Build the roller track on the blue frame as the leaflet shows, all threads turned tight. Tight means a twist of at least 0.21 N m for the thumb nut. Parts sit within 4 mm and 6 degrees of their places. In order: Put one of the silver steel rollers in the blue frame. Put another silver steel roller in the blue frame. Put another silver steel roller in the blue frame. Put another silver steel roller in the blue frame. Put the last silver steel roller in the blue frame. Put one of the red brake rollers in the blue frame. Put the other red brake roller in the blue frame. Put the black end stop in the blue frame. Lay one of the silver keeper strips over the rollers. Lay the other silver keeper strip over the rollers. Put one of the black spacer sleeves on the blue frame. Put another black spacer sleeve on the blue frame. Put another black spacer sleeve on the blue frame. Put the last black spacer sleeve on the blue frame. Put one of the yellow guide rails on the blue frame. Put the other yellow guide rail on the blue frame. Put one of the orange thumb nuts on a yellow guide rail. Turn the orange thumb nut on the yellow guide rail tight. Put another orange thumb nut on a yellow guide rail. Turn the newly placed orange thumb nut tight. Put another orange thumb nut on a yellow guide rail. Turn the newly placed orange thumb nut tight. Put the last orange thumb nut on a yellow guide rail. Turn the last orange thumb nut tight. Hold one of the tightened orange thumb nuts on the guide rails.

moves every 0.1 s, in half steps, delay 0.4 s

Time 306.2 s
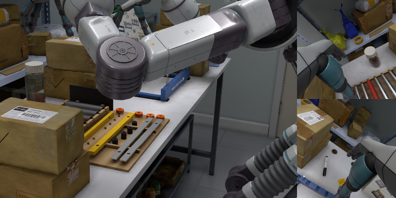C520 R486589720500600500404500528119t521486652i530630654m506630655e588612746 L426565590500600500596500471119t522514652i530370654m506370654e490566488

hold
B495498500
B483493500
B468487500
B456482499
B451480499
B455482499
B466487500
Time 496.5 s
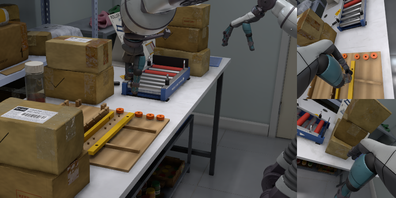C520 R615610756500600500419500559119t521486652i530630654m506630655e725600687 L496614598500597477525478406003t521458652i524425655m509445579e525513482

L542496607503472504500e459532598
L542498607503472504500e461530604
L540498608504472502500e466532611
L540498606504470502500e471534615
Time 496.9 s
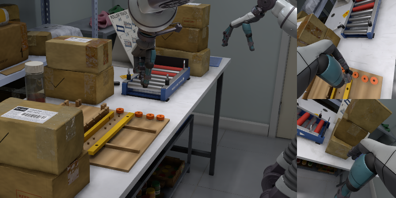C520 R615610756500600500419500559119t521486652i530630654m506630655e725600687 L506614623504598480545480413003t521458652i524425655m509445579e513518503

L540496606503470504500t502494499m500499499e478532619
L540498606503472504500e484530624
L541498608503474504500e489528627
L542500607503474504500e496530628
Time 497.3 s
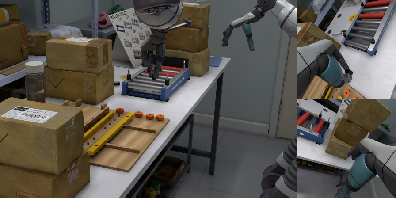C520 R615611756500600500419500559119t521486652i530630654m506630655e725600687 L513613642506598482560482422003t521458652i524425655m509445579e507523520

L542498607503474504500e505528628
L540496606503474504500e512524627
L540498606503474504500e519522626
L542500607503476504500e526524625
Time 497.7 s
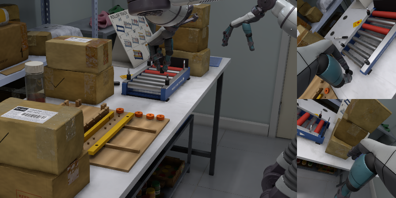C520 R615611756500600500419500559119t521486652i530630654m506630655e725601687 L523613667508599486576485437004t522459653i524425655m509444578e504531552

L542498607503478504500e531520624
L540498606503478504500e538518620
L540498606503478504500e548540612
L542498607503480504500e565576602
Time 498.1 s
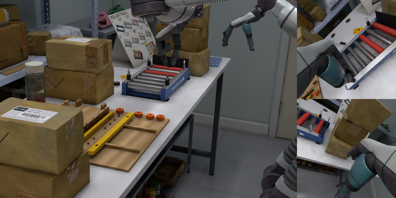C520 R615610756500600500419500559119t521486652i530630654m506630655e725600687 L532612688509599489587487452004t522459653i524425655m509444578e507536578

L541504604502482501500e574582598
L541506601502484501500
L533510586503488504500
L525524562
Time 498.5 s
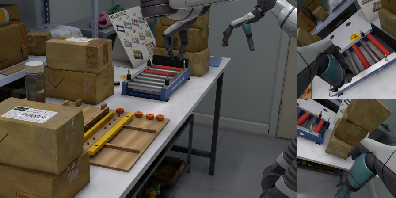C520 R615610756500600500419500559119t521486652i530630654m506630655e725600687 L540611710509599492593489466004t522459653i524425655m509444578e517544601

L512526533
L503514513502500501500
hold
hold
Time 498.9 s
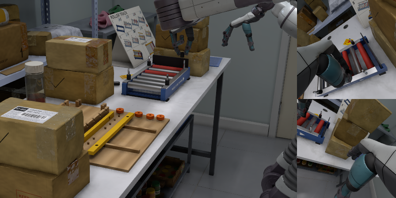C520 R615610757500600500419500559119t521486652i530630654m506630655e725600687 L548613730509599493596489476004t522459653i524425655m509444578e530552618

hold
L503506504501500498500
L503512508503500495500
L503514508503500495500
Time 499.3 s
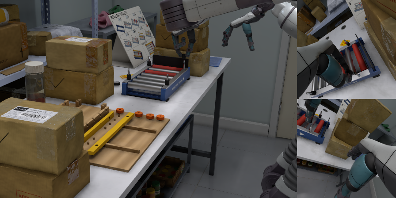C520 R615610756500600500419500559119t521486652i530630654m506630655e725600687 L549615732509599494597490476004t522459653i524425655m509444578e531553620

L499512506502500496500
L500510504
L501512503501500498500
L502518501t500496499i500504499m500500501e501504498
